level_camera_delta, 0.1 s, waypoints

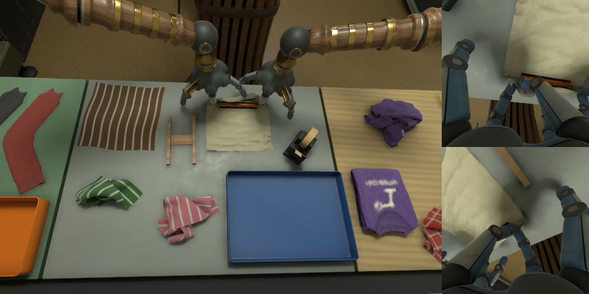R 24 750 500, 14 99 0, -11 2 99, 0, tips 0 -9 181, 116 0 177, 0 7 179, -115 0 177. L 216 750 499, -6 100 0, -53 -3 -85, 0, tips 0 8 179, 115 0 177, 0 -10 179, -115 0 177. Base. Camera 800, 6 93 37, 100 -7 0

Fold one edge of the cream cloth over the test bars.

R499507493t500530479i500500499m500464472r500500500 L500506492500500500500t500475483i500500500m500536473r500500500 B500499500
